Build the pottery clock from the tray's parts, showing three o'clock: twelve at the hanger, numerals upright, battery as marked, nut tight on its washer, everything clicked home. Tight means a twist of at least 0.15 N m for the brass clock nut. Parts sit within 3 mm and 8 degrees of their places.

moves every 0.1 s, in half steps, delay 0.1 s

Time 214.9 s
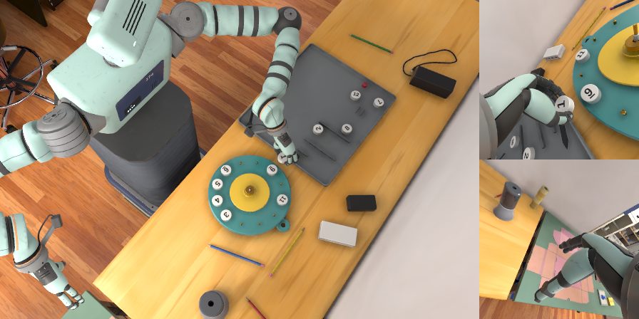C567 R405734271501600500554499416081t513490603i518589604m503590605e327710322 L537782365500600502440498580027t513480604i520440605m505440605e539729456

L466498385496570499500
L460496385496570499500
L456496386498568501500
L452498389498562501500t500484496
L450498396496556499500
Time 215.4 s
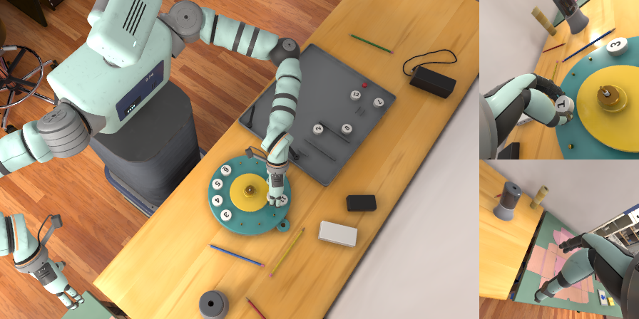C567 R405734271501600500554500416081t513490603i518589604m503590605e327710323 L524782330499600501505499600027t513480604i520440605m505440605e535733429

L457500419496542499500
L467504443498530499500
L481510470498516499500
L493514490498506501500
L498510501
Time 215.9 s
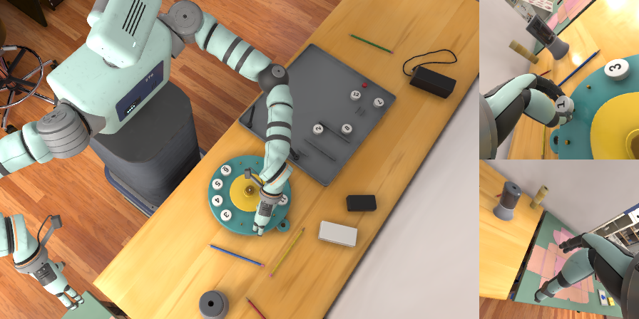C567 R405734271501600500554500416081t513490603i518589604m503590605e327710323 L518785319500600500524500597027t512480604i520440605m505440605e527736414

hold
hold
hold
L502500506499502498500t502474491i499514497m500513496
L502504508t504465484i498519494m500518492
L500506506500502500500t504464483
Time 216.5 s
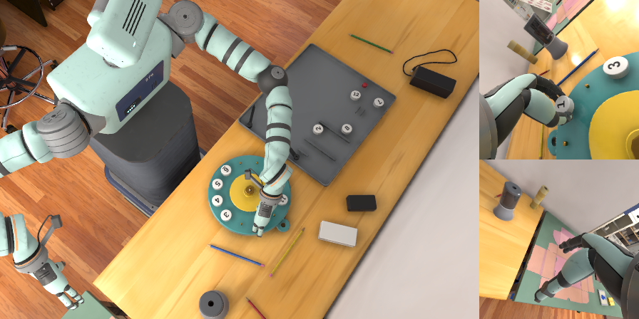C567 R405734271501600500554500416081t513490603i518589604m503590605e327710323 L519786319501600500525500597027t512480604i520441605m505440605e527737415

L499508504t505463482i497520493m500520492
L499510502
L499510502
L499508502
L501510502
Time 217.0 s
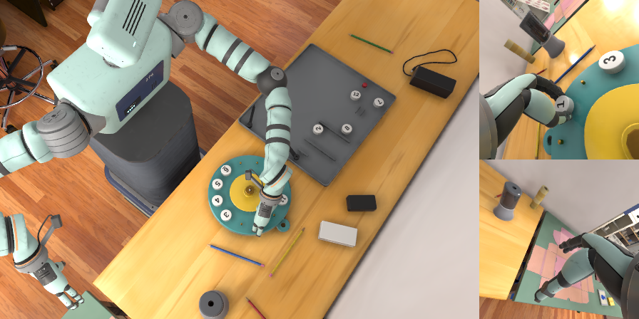C567 R405734271501600500554499416081t513490603i518589604m503590605e327710323 L518789320500600500526500597026t512479604i520441605m507440605e527739415

L501512502
L501518502
L501518502
hold
hold
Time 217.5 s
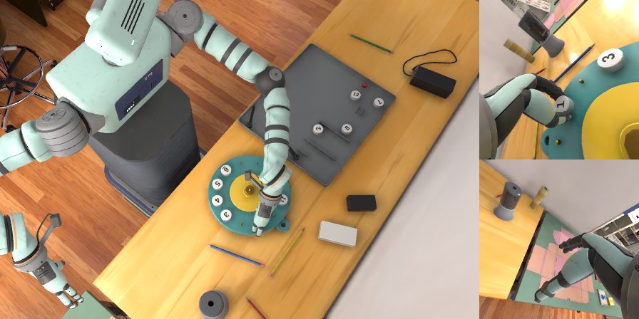C567 R404734272501600500554499416081t513490603i518589604m503590605e327709322 L518789320500600499526500597026t511480604i520442604m507441605e526740414

L501506502t503479494i499510498m499510497
L501498502t500499500i500500501m500501500
L501496502t500501500i500499500m500499500
Lt500501500i500498500m500498500
Li500498500m500498500
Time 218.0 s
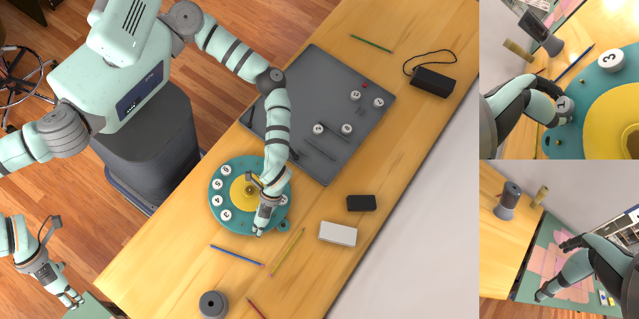C567 R405734271501600500554500416081t513490603i518589604m503590605e327710322 L518789319500600500526500597030t511483604i520440605m506440605e526739415

L499494504
L499482504t500507500i500494500m500494500
L501468504t501507500i500493500
L510460514500494500500t501505500m499496500
L520460528500488500500t501501500i500499500m499499500e519472524
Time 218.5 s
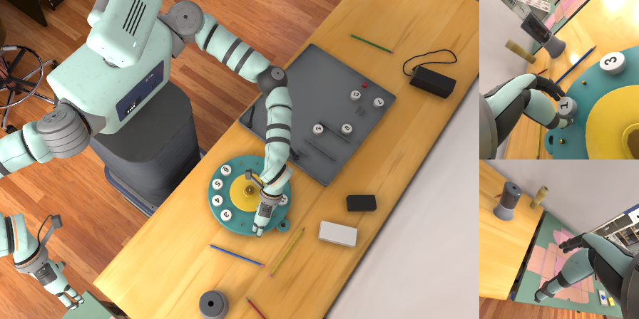C567 R405734271501600500554500416081t513490603i518589604m503590605e327710323 L519785320500600500525500597042t512488604i520434605m506434605e528736416

L540474547500480500500t501499500e527476546
L558488567500468500500
L572498582500456500500
L581498590501448502500
L581498592501444502500
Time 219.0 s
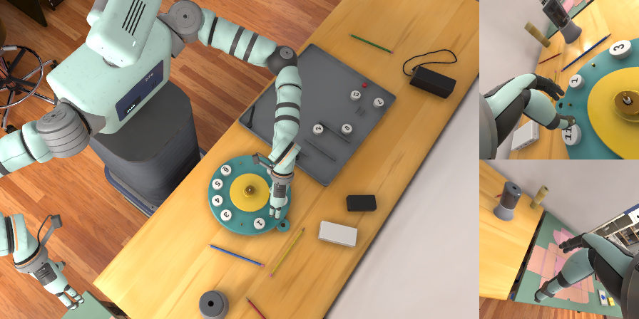C567 R405734271501600500554500416081t513490603i518589604m503590605e327710323 L534781336501600500495500600042t513488604i520434605m505433605e537731436

L581498592500440500500
L581498592500438500500
L581498592500438500500
L581496592500438500500
L583498591500438500500
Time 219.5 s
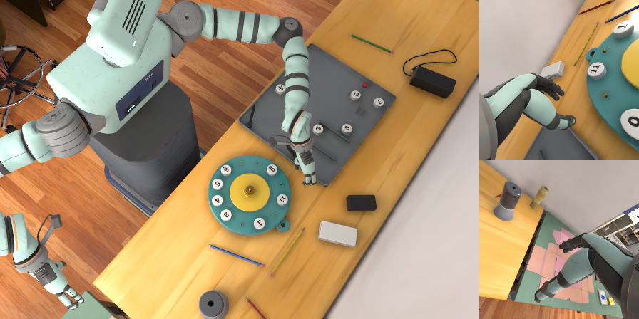C567 R405734271501600500554499416081t513490603i518589604m503590605e327710323 L557781361500600499441501581042t513488604i520434605m505433605e539727456

L583498591502438499500
L581498592502438501500
L581496592500440500500e498484530
L581498592500442500500e498484521
L581498590500446500500
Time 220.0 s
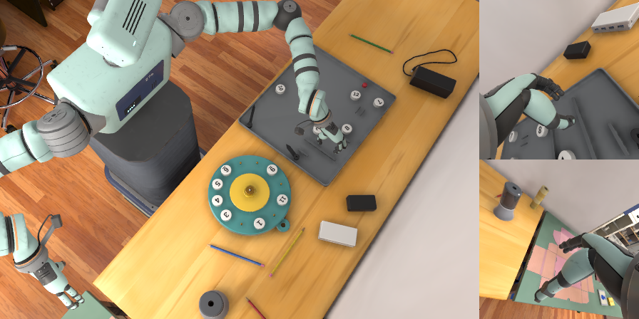C567 R405734271501600500554500416081t513490603i518589604m503590605e327710323 L580781386500600499406500535042t513488604i520434605m505433605e538723467

L575498583502454499500
L558508567502466499500
L542516546500478500500
L523520525500488500500
L507518510
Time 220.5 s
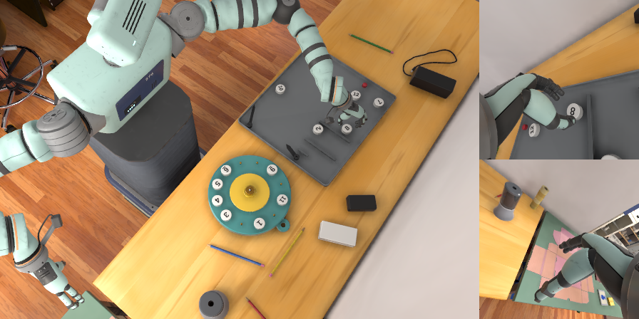C567 R405734271501600500554499416081t513490603i518589604m503590605e327710323 L597784404500600500400500502042t513488604i520434605m505433605e537724469

L501510504501498498500
hold
hold
hold
L496504499
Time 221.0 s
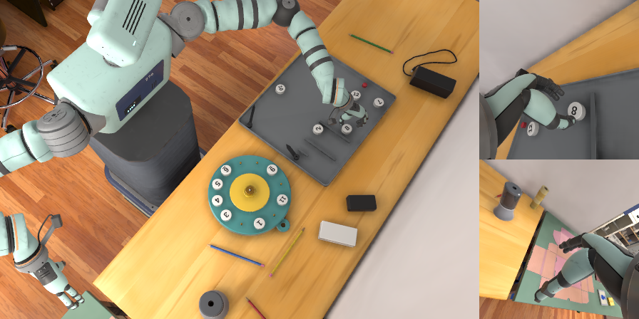C567 R405734271501600500554499416081t513490603i518589604m503590605e327710323 L597786405501600500400501501042t513488604i520434605m505433605e537725469

L496514499499500502500
L498526501
L498532501
L498528501
L498518501t500497500i500503500m500502500
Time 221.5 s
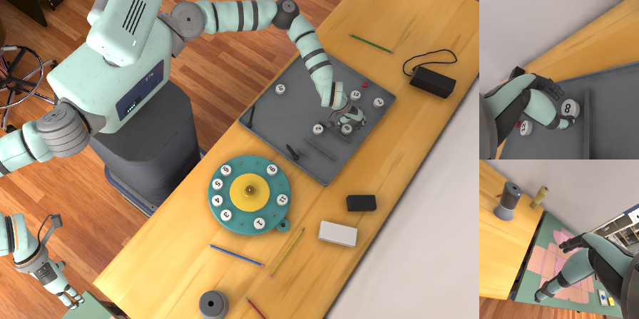C567 R405734271501600500554500416081t513490603i518589604m503590605e327710323 L596793404499600500400499501042t513488604i520434605m505433605e537728468

L499508502t500492500i500508500m500508500
L499504502t500494500i500506500m500506500
Lt500495500i499502500m500502500
Lt501489498i499504499m500504499
Lt501482495i499508498m500507497
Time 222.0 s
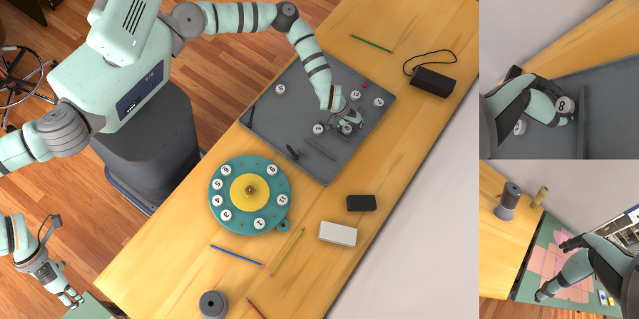C567 R405734271501600500554499416081t513490603i518589604m503590605e327710323 L596795404499600500400499501030t513481604i520439605m505439605e537729468

Lm500508497
L498496501t501483495i499510498m500509497
L498482501t501484496
L496464501500504500500
L489448499499512498500i499509498m499509498
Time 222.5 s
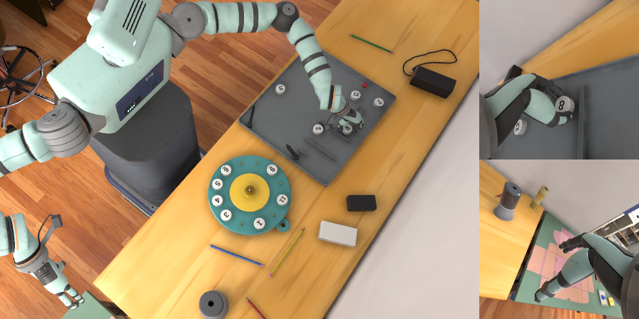C567 R405734271501600500554500416081t513490603i518589604m503590605e327710323 L596793404499600500400499501028t513480604i520440605m506440604e537728468

L482444495499524498500
L467460486500544500500
L451482480500564500500e493480533
L437494476500576500500
L425496471501582502500
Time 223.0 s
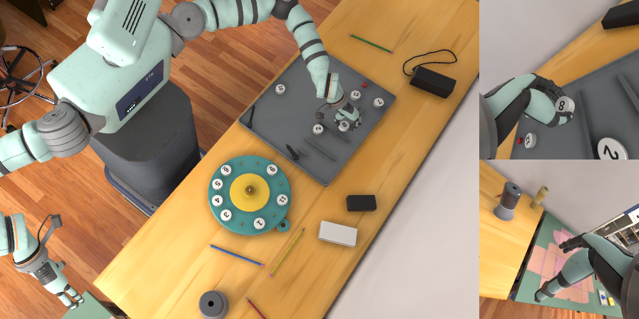C567 R405734271501600500554500416081t513490603i518589604m503590605e327710322 L588784400500600500408500540027t513480604i520441605m505440605e535722477

L418496467498586501500
L416498465498586501500
L416498467500586500500
L416498465501586502500
L415498463499586502500
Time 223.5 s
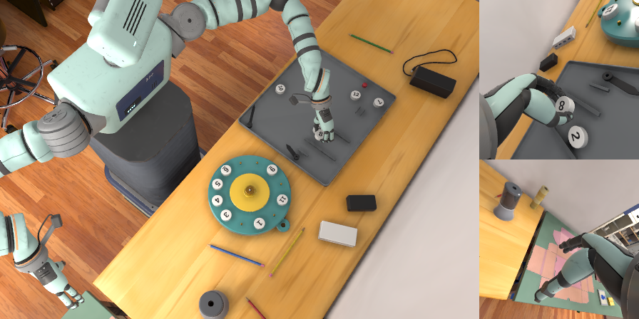C567 R405734271501600500554499416081t513490603i518589604m503590605e327710322 L566784391501600501466500594027t513480604i520441605m505440605e534721480

L416498465499586502500
L414498466500586500500
L413498464500586500500
L413496464499586502500
L416496465501586502500
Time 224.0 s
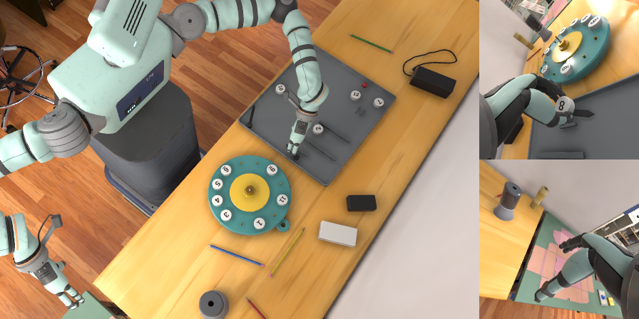C567 R405734271501600500554499416081t513490603i518589604m503590605e327710322 L543784381501600500544500590027t513480604i520441605m505440605e537729469

L416498465501586502500
L418498467501586502500e506516409
L432498471500580500500e501508413
L444496478500570500500
L459496487500552500500
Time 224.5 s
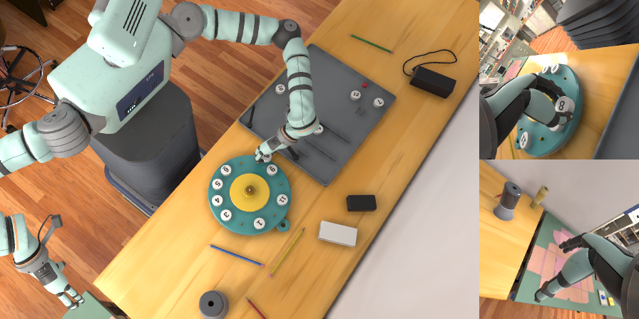C567 R405734271501600500554499416081t513490603i518589604m503590605e327710323 L522784372500600500595500532027t513480604i520441605m505440605e538733447

L475498492500534500500
L489502497500516500500
L496504501500504500500
hold
hold
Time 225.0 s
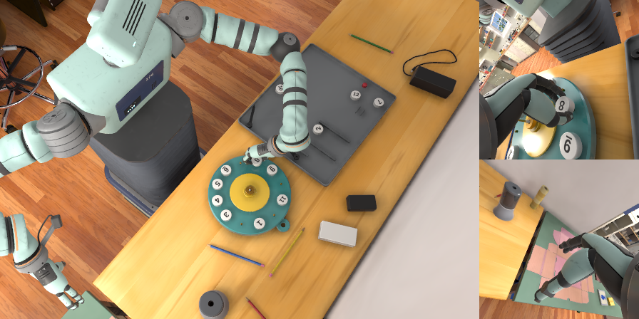C567 R405734271501600500554500416081t513490603i518589604m503590605e327710323 L517784370500600500600500510027t513480604i520441605m505440605e537734442

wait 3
L501498504
hold
hold
Lt500483495
hold
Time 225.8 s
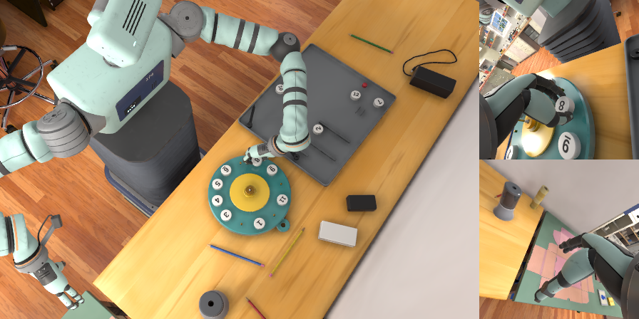C567 R405734271501600500554500416081t513490603i518589604m503590605e327710323 L518785371500600500599500510027t513480604i520441605m505440605e537734442

Lt501479494i499511498m500510497
L501500502500502500500t503467487i498517495m500516494
L502504501500504500500t504464483i497519493m500518492
L502508501t505462482i497521493m499520491
L501510502m499521491
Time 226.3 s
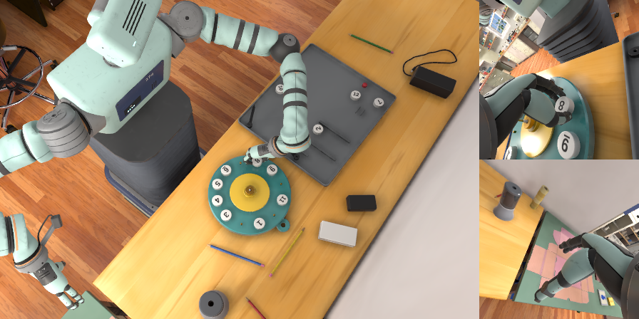C567 R405734271501600500554500416081t513490603i518589604m503590605e327710323 L518786370500600500600500508026t511479604i520441605m505440605e537735441

L499510504
L499508504
L499510502
L500510500
L500514500
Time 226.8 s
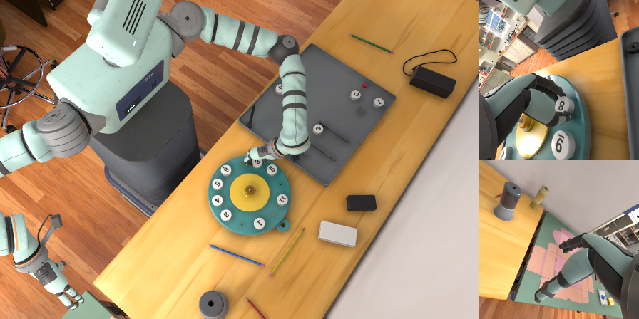C567 R405734271501600500554499416081t513490603i518589604m503590605e327710323 L518789371500600500600500508026t511480604i521442605m505441605e537737441

L499518502t507461481
L501518502
Lt506461481m500518493
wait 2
L501506502t502478493i498510497m499510497
L499500502t499500500i499500500m499500500
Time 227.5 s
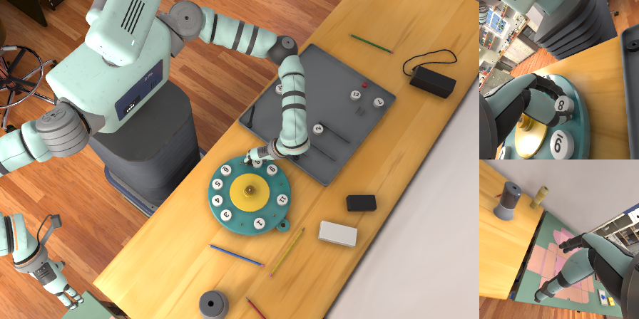C567 R404734271501600500554499416081t513490603i518589604m503590605e327710322 L518789371500600500600500509026t513480604i521442605m506441604e536737441

L499498502t500501500i500499500m499499500
Lt500501500i500499500m500499500
Lt500501500i500498500m500499500
Lt500502500i500498500m500498500
Lt500507500i500494500m500493500e493524498
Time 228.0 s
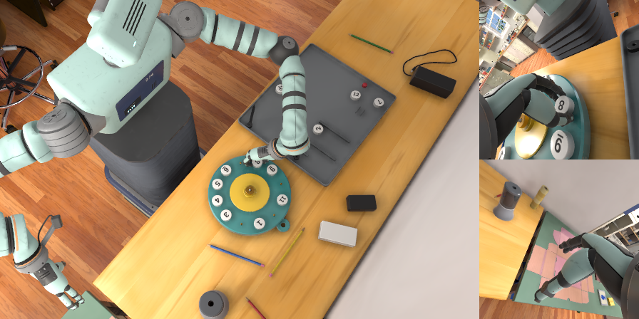C567 R405734271501600500554500416081t513490603i518589604m503590605e327710323 L518789371500600500600500508032t512483605i521439605m505439605e537737441

Li499495500e485550498
Lt500503500i499497500m500497500e479560498
Lm500501500e475560492
Lm500501500e472560489
L499488502e482536488
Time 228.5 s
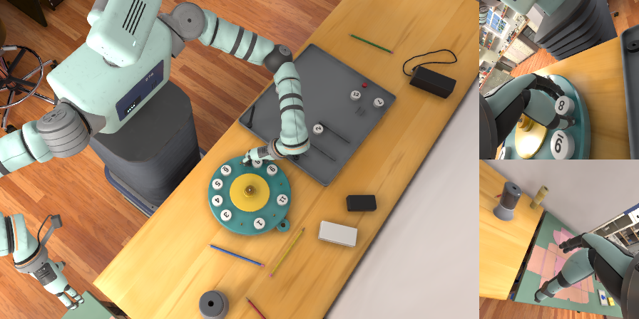C567 R405734271501600500554499416081t513490603i518589604m503590605e327710323 L518789371500600500600500508041t512488605i520435605m505434605e531752441

L501472502e498502492
L503462503500490500500
L508462508500476500500
L521472515500454500500
L531488521500430500500
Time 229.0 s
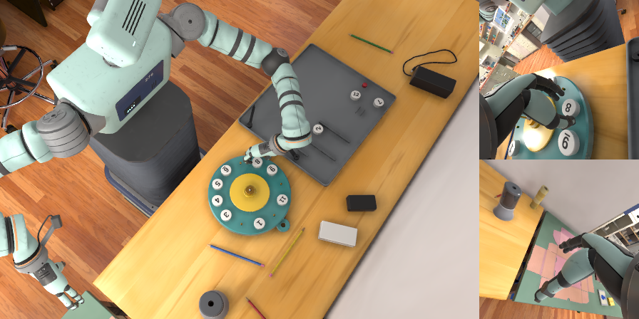C567 R405734271501600500554500416081t513490603i518589604m503590605e327710323 L520781372500600500596500528041t512488605i520434605m505434605e532751446

L539496527500416500500
L548498532500412500500e489518586
L555498541498412501500e485514587
L557498547498414501500e485504587
L553498550500418500500e483496581
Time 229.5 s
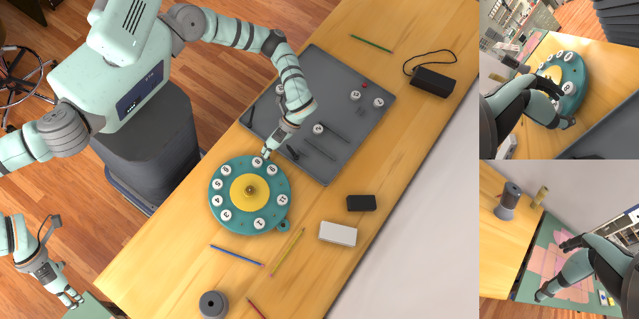C567 R405734271501600500554500416081t513490603i518589604m503590605e327710323 L532781380500600500552500586041t512488605i520434605m505434605e529754469

L549498551500422500500e481492574
L544498552500424500500e479488568
L538498554500424500500e478486564
L533498557500424500500e479484558
L527498559500426500500e479484551
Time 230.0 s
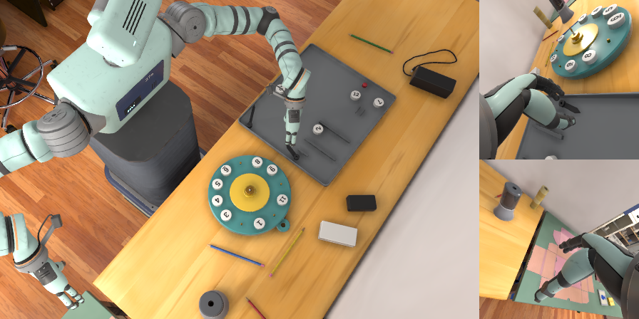C567 R405734271501600500554499416081t513490603i518589604m503590605e327710322 L545781394500600500479500598041t512488605i520434605m505434605e524750489

L520498559500426500500e481484543
L517498562502426499500e483484536
L511498563502424499500
L505498563500424500500
L500498566500426500500
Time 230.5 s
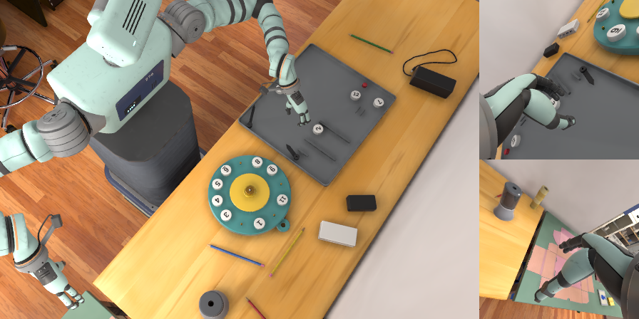C567 R405734271501600500554499416081t513490603i518589604m503590605e327710322 L550781411500600500420500560041t512488605i520434605m505434605e519745499

L496498568501426502500
L490498569502428501500
L485500573502430501500e497476511
L481498572502432501500e497474513
L474498570502436501500
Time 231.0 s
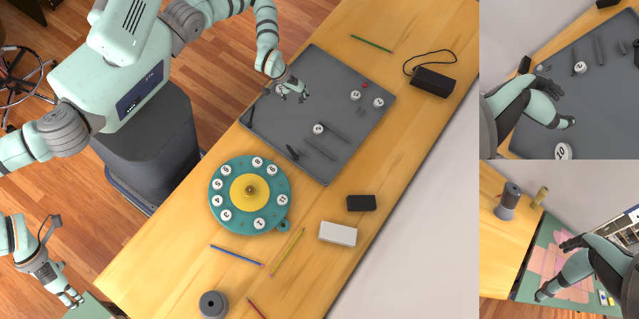C567 R405734271501600500554499416081t513490603i518589604m503590605e327709322 L547781431500600499400500490041t512488605i520435605m505434605e517737504

L474500563502442501500
L476500556502448501500
L479504543502458501500
L484512531502470501500e506474500
L489518522501484502500e503480497
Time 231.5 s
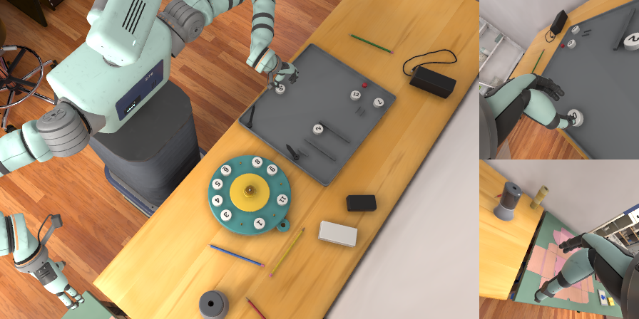C567 R405734271501600500554499416081t513490603i518589604m503590605e327710322 L542782443501600499413501451041t512488605i520435605m505434605e518727506

L495522512501492502500e505488496
L497516505e505498496
Le502506499
hold
hold
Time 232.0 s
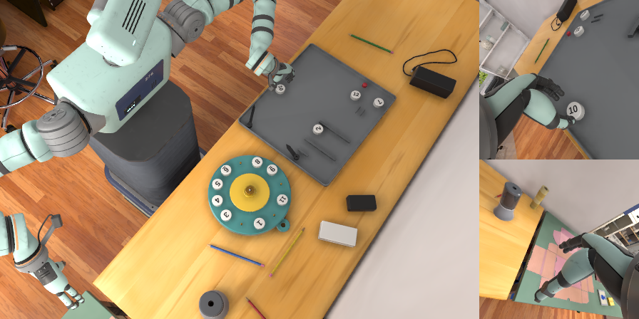C567 R405734271501600500554499416081t513490603i518589604m503590605e327709322 L541786445500600500416500447041t512488605i520434605m505434605e518725505

hold
hold
L499504502
L498512501e498524501
L498524501e496540499
L498532501
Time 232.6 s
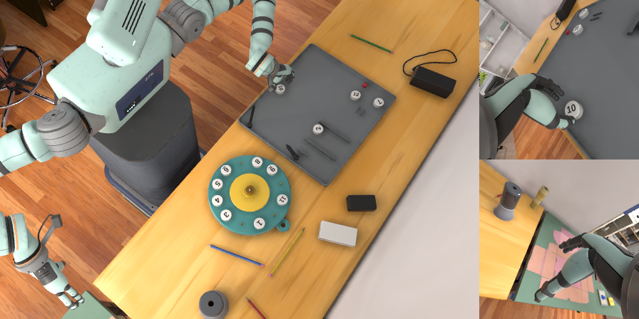C567 R405734271501600500554500416081t513490603i518589604m503590605e327710322 L541790445500600500416500447041t512488605i520434605m505434605e518730506

L498528501
L498518501t500497500i500503500m500502500
L498510501t500491500i500508500m500508501
L501504502t500497500i500503500m500503501
Lt501494499i500502500m500502500
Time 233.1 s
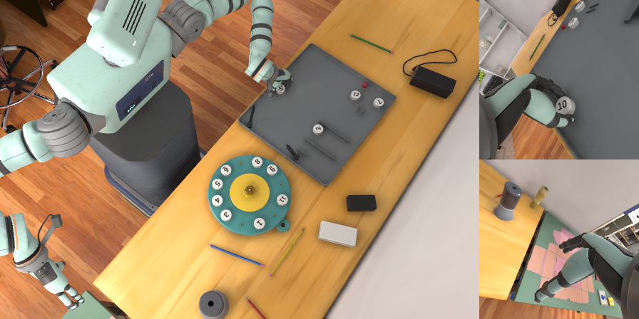C567 R405734271501600500554499416081t513490603i518589604m503590605e327710322 L541795445500600500416500446031t512483605i520439605m505439606e517735505

L498498501t501487497i499505499m500505498
Lt502481495i499509498m500508497
Li499510498m500508497
Li499510498m500509497
Lt501484496
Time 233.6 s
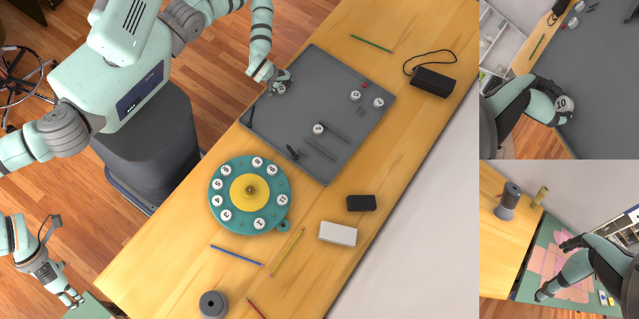C567 R405734271501600500554499416081t513490603i518589604m503590605e327710322 L541795445500600500415500447028t513480604i520440605m505440605e517735505

L499488502
L499472502
L503454489500508500500
L510438470500520500500
L517444443500536500500
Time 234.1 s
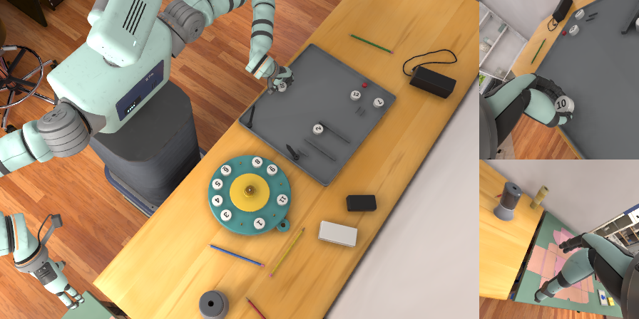C567 R405734271501600500554499416081t513490603i518589604m503590605e327710322 L542786442500600500412500453027t513480604i520440605m506440604e519729504

L524468414500550500500
L526486393500556500500
L524494379500556500500e527588424
L517496375498552499500
L508498373498548499500
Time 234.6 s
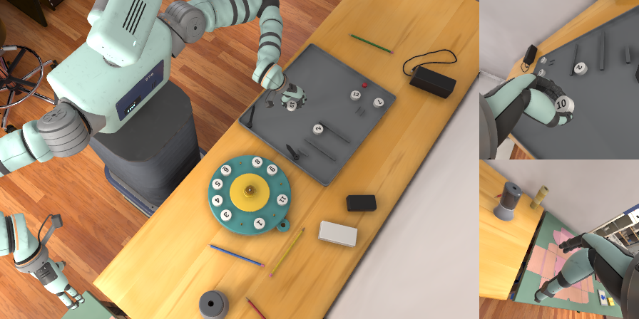C567 R405734271501600500554499416081t513490603i518589604m503590605e327709322 L548782413499600501400499500027t513480604i520440605m506440604e526746487

L498498374498546499500
L492498374498544499500
L484498376498540501500
L476498376498536501500
L468498378498528499500
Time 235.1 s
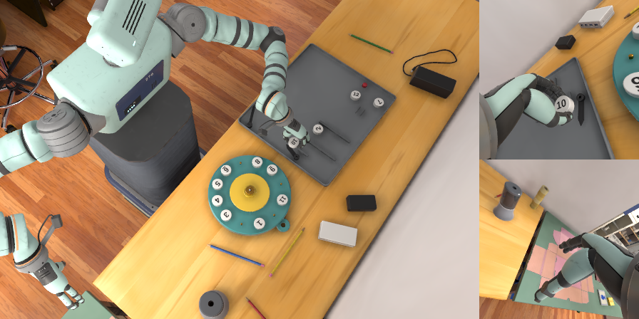C567 R405734271501600500554499416081t513490603i518589604m503590605e327709322 L546782378499600501407499538027t513480604i520440605m506440604e530755460

L460498380498518499500
L460498395498506499500
L465502418498496501500
L473508447498494501500
L485514475498496499500
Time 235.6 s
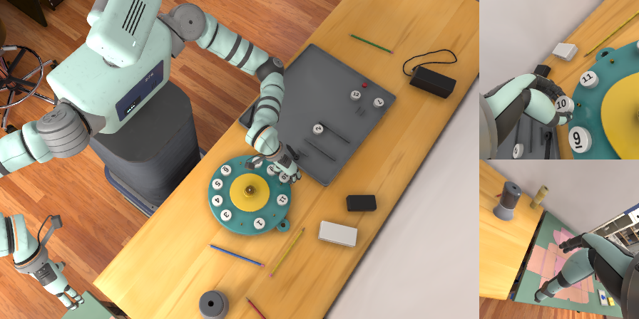C567 R405734271501600500554500416081t513490603i518589604m503590605e327710323 L537783352500600501409499542027t513480604i520440605m506440604e527757435

L495512495
hold
L499500502
hold
hold
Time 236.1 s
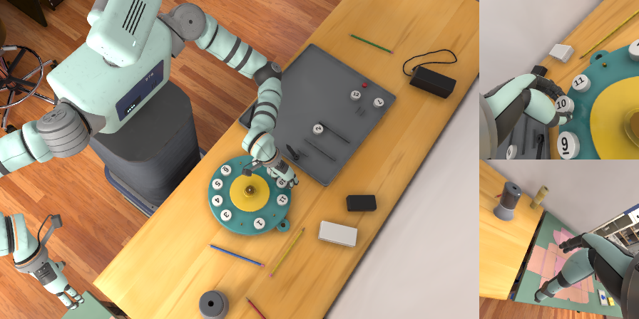C567 R405734271501600500554499416081t513490603i518589604m503590605e327710323 L537785352500600500409500542027t513480604i520440605m506440604e526758434

L501500504500496500500t503473490i498515496m499512496
L502504506500492500500t504464484i497520494m499517494
L499508504t504463483i497520493
L499508502t504463482i497521493m500518493
L499508502
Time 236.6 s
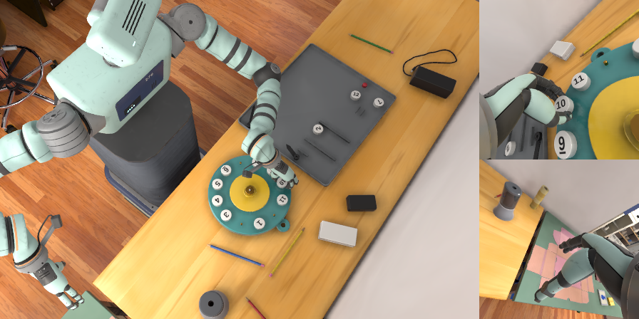C567 R405734271501600500554500416081t513490603i518589604m503590605e327710323 L537787352500600500408500539026t512479604i520441605m505440605e525760434

L499510502m500519493
L501510504
L501510504
L501514504
L501520504
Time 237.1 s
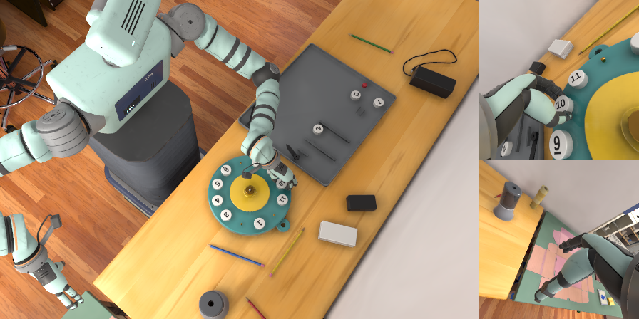C567 R404734271501600500554499416081t513490603i518589604m503590605e327709322 L537789352501600500408501539026t512479604i520441605m506440605e525760435

L501520504
hold
hold
L501508504t503479494i499510498m499510497
L501500504t500499500i500500501m500500501
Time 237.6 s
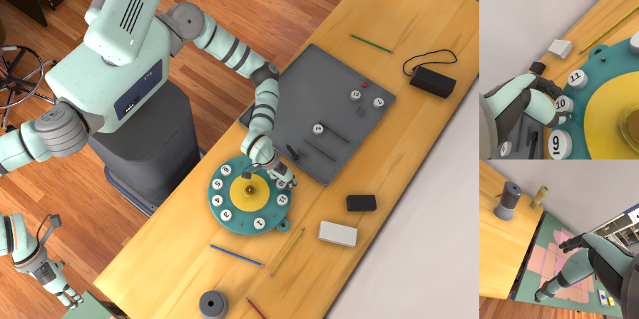C567 R404734271501600500554500416081t513490603i518589604m503590605e327709322 L536789352501600500408501539026t512479604i520441605m506440605e525761435

L501498504t500501500i500499500m500499500
Lt500501500i500498500m500498500
Li500497500m500497500
L499496504i500499500m500499500
L499482502t500507500i499493500m500493500
